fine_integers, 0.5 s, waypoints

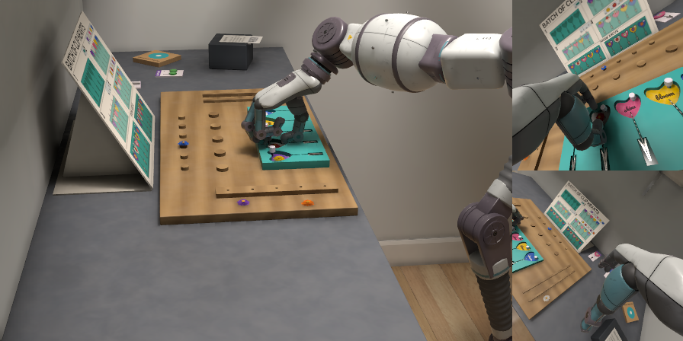R 537 -547 283, 0 0 -100, 100 0 0, 119, tips 21 -14 152, 30 130 154, 6 130 155. L 729 -84 35, 6 -1 -100, -97 22 -6, 14, tips 24 -33 133, 26 -81 136, 9 -54 90. Camera 1542 1374 696, -43 -81 -40, -88 47 0
53741,-54652,28302,22210,22215,2,11900,2127,-1355,15192,2996,12957,15361,573,13026,15452,72852,-8420,3464,-19406,24246,-692,1390,2407,-3337,13341,2584,-8130,13564,876,-5403,9004

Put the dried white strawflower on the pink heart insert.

53741,-54657,28305,22202,22218,-3,11900,2125,-1353,15192,2996,12954,15362,572,13022,15453,71192,-11477,6331,-19449,24148,-731,1983,2411,-2982,13337,2507,-8597,13492,876,-5403,9304
